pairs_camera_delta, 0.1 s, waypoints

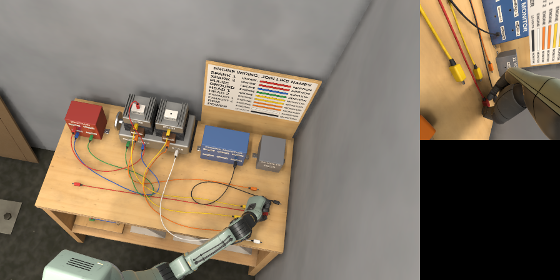R 236 315 1788, 57 38 73, 7 -91 41, 9, tips 20 36 149, 21 76 150, 8 53 89, -14 48 79. Base. Camera 1746, 6 -44 -90

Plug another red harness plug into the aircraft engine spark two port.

position x=+0 y=+1 z=+2 rotation rx=+0.0 ry=+0.2 rz=+0.4 grip=-1 thumb thumb_x=+0 thumb_y=+1 thumb_z=+0 index index_x=+0 index_y=-2 index_z=+0 middle middle_x=+0 middle_y=+0 middle_z=+0 ring ring_x=+0 ring_y=+0 ring_z=+0 | base forward=+0 left=+0 turn_left=+0.0
